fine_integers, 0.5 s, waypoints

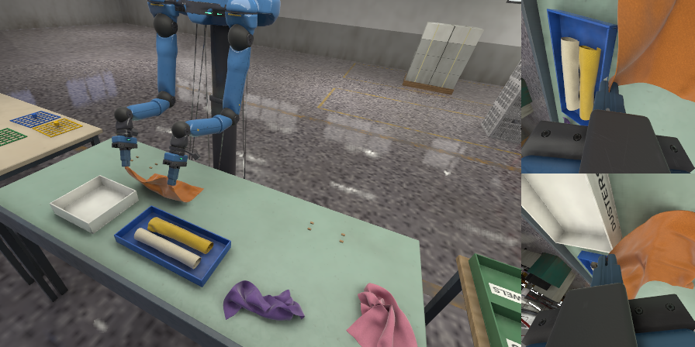R 581 -83 144, 49 36 -80, -87 9 -49, 2. L 579 179 143, 50 8 -86, -86 2 -50, 2. Base. Camera 1206 836 824, -75 -31 -58, -43 90 8
58098,-8337,14431,-17692,17609,-1265,180,57936,17907,14346,-18947,18876,-4260,192,0,0,0

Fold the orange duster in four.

58761,-8512,15827,-17687,17615,-1255,88,58648,18020,15718,-18708,18748,-3624,160,8,3,7
